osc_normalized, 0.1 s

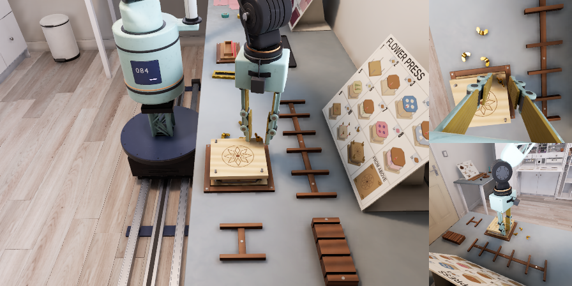R 743 447 74, 0 0 -100, 25 97 0, 42. Base. Camera 1473 363 674, -75 -4 -65, -2 100 -4

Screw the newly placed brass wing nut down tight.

[0.000, 0.000, 0.000, 0.000, 0.000, -0.006, 0.84, 0.000, 0.000, 0.000]
